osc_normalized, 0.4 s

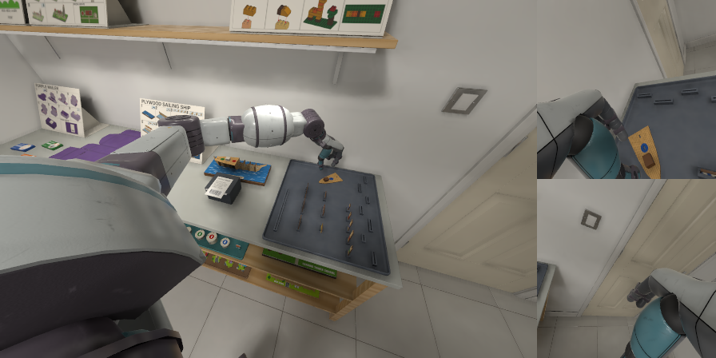R 648 -247 496, 0 0 -100, 100 0 0, 119, tips 21 -14 152, 30 130 154, 6 130 155. L 819 353 103, 1 -2 -100, -93 36 -2, 26, tips 21 -26 153, 22 -90 155, 9 -54 92. Base. Head 48 44. Camera 175 60 639, 49 53 -69, 74 -68 0

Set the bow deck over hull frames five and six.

[0.000, 0.000, 0.000, 0.000, 0.000, 0.000, -1.00, 0.000, 0.000, 0.000, 0.000, 0.000, 0.000, 0.000, 0.000, 0.000, 0.030, -0.042, -0.143, 0.004, 0.001, 0.014, 0.56, 0.000, 0.000, 0.000, 0.000, 0.000, 0.000, 0.000, 0.000, 0.000, 0.000, 0.000, 0.000, 0.000, 0.000]
